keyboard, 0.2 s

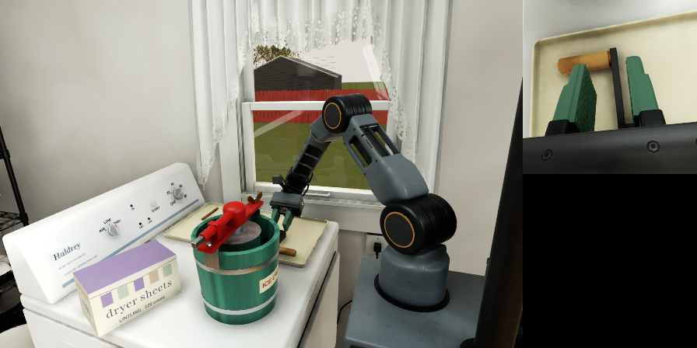R 39 451 890, -37 50 -78, -90 0 43, 30. Base. Camera 525, -1 31 95, 100 4 0

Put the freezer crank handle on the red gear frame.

-
